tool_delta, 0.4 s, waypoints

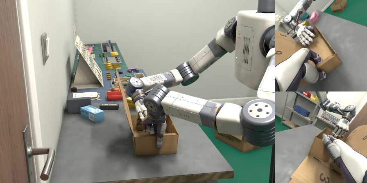R 63 573 1385, 27 90 -33, 19 -38 -90, 28, tips 52 105 74, 27 144 97, 4 153 102, -17 144 97, -39 123 85. L 62 540 1165, -2 100 -2, 5 -2 -100, 8, tips 16 -34 124, 23 -57 123, 7 -56 123, -10 -44 55, -22 -42 51. Base. Camera 582, -1 28 96, 100 2 0

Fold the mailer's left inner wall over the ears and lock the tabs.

R497495512501502501501t499499503i500500500m500499500l500500500 L503505502496504496492t504466484i499510496m498513494r500501501l500500500 B500499500
